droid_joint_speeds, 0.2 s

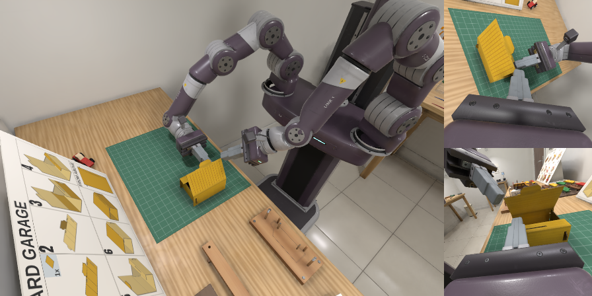R joints 21 44 62 43 -106 -93 -151, 473 -120 66, 10 99 -9, 100 -10 -1, 0. L joints -23 9 42 106 -52 -31 -128, 442 -73 120, 43 -63 -65, -57 -75 34, 0. Torso joints 646. Base. Camera 791 235 621, -51 -48 -71, -74 67 8

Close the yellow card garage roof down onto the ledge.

[0.00, 0.00, 0.00, 0.00, 0.00, 0.00, 0.00, 1.00, 0.04, 0.58, -1.15, 0.05, -1.40, 0.45, 1.94, 1.00, 0.000, 0.000, 0.000, 0.00]
